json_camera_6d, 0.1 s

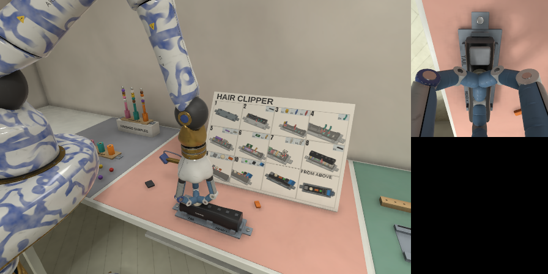R -22 173 605, 3 90 44, 82 -28 50, 0, tips 0 -7 130, 6 2 130, -5 3 130. Base. Camera 467, -2 -90 -44
{"arm": {"position": [-0.022, 0.173, 0.605], "rotation": [-0.574, -0.344, 0.743, 0.818, -0.277, 0.504], "gripper": 0.000, "thumb": [0.000, -0.007, 0.130], "index": [0.006, 0.002, 0.130], "middle": [-0.005, 0.003, 0.130]}, "base": [0.000, 0.000, 0.000]}

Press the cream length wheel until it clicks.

{"arm": {"position": [-0.022, 0.188, 0.612], "rotation": [-0.575, -0.346, 0.741, 0.817, -0.272, 0.508], "gripper": 0.033, "thumb": [0.000, 0.018, 0.106], "index": [-0.026, -0.015, 0.089], "middle": [0.026, -0.015, 0.089]}, "base": [0.000, 0.000, 0.000]}
